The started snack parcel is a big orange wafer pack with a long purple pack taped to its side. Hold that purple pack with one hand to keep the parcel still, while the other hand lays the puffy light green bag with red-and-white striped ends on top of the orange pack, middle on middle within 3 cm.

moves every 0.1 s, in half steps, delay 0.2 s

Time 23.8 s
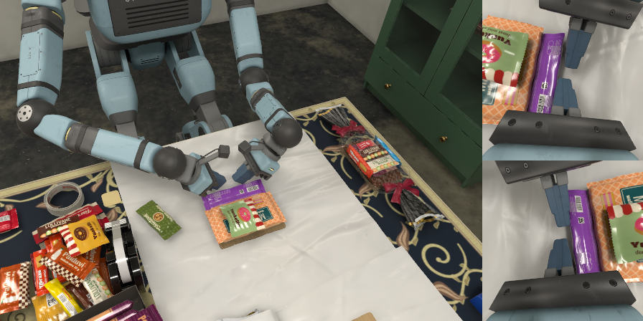C548 R503710413564572528540500408000e383686442 L513709416436572472460500592000e526710522

R506490486 L501494497
R506488486 L502494504
R506488486 L504492512
R508488485 L512484519
R508492485 L521478523
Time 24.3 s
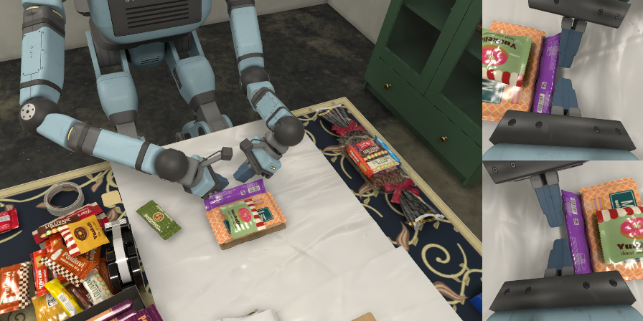C548 R504707410563572528540500408000e386684441 L514707415436572472460500592000e527708520

R506496486 L531470527
R506498486 L536466527
R504498487 L536468522
R504498491 L530474516
R504500494 L522482512e525494505
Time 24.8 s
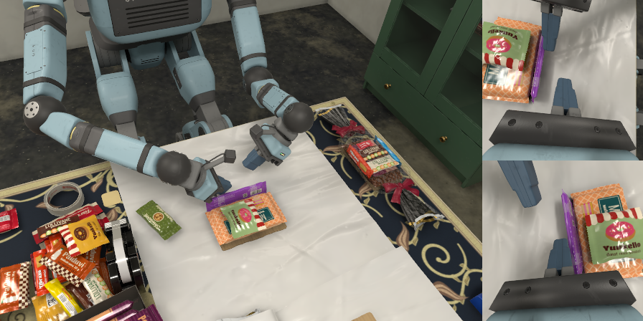C548 R506705406563572528540500408000e389682441 L520700422437572472460500592000e530709523

R502500495 L514490506e526496507
R501500497 L508496503e515498504
hold
hold
hold
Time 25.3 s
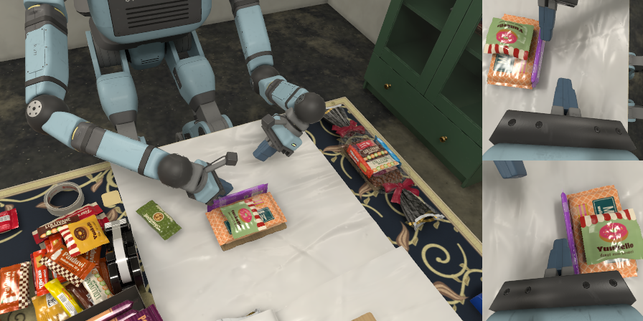C548 R507705404564572528540500408000e391681441 L526695425436572472460500592000e536708524

hold
R501502497
hold
R503500496
hold
R501502497
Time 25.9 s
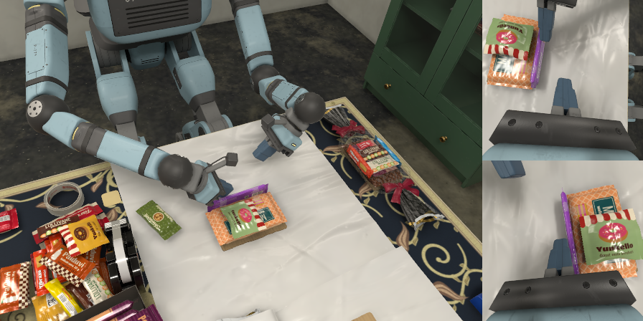C548 R507705404564572528540500408000e391681441 L526695425436572472460500592000e536708524

R500502500
R498500505
R496498509
R493498513
R495500512
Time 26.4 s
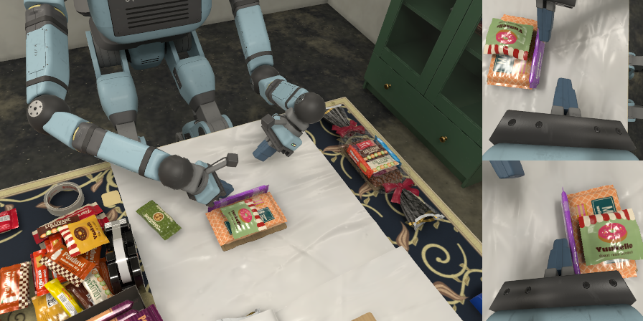C548 R507705404564572528540500408000e391681441 L526695425436572472460500592000e536708524

R497500508
hold
hold
hold
R495488503 L503494501500500500540e510496502
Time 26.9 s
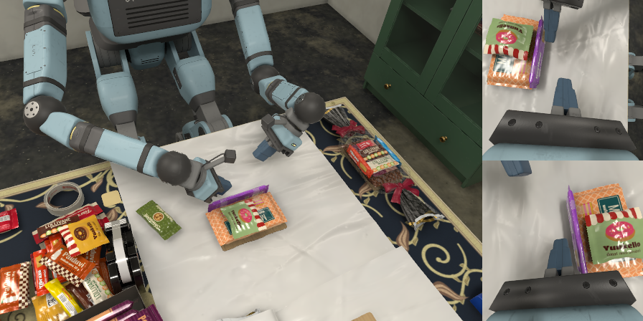C548 R506705406564572528540500408000e389682441 L526695425436572472460500592000e536708524

R485472505500500500540 L505486502500500500540e521492503
R468454507500500500540 L509474504500500500540e533488503
R453442504500500500540 L513468507500500500540e540482504
R441436498500498500540e448486490 L518460509500500500540e547478505
R434436493500498500540 L523456511500500500540e549474504
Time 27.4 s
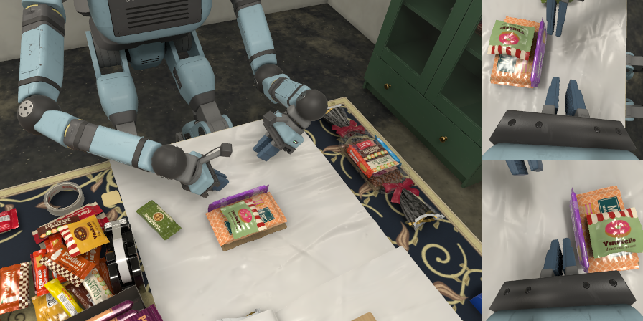C548 R502700407564572528540500408017e385681439 L527692425436572472460500592025e540707524

R432442490500500500537 L523462511500500500530e548474507
R437450487 L520468508e545476509
R452464489 L514478506e530484505
R470478493 L511486504
R487490496 L505494502
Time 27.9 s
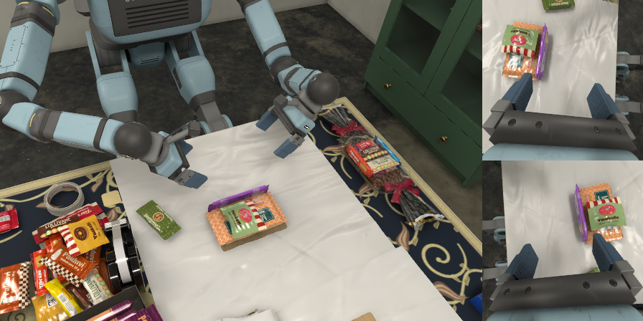C548 R485683405564572527540500408094e370676437 L532682428437572472460500592094e553700526

hold
hold
hold
R500500500
hold
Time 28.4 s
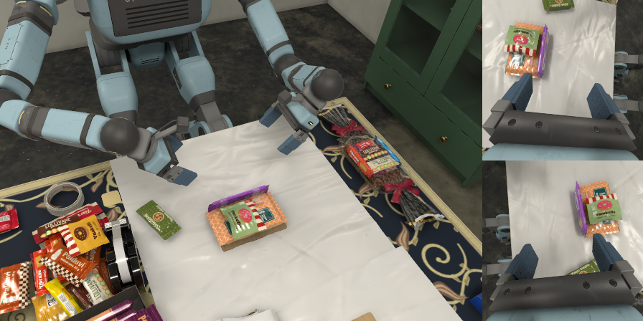C548 R481680404563572528540500408094e367675437 L534680428437572472460500592094e555699526

hold
hold
hold
hold
hold
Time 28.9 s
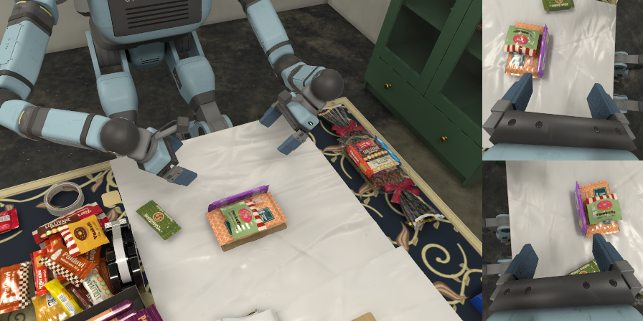C548 R481680404563572528540500409094e367675437 L534680428437572472460500592094e555699526

done
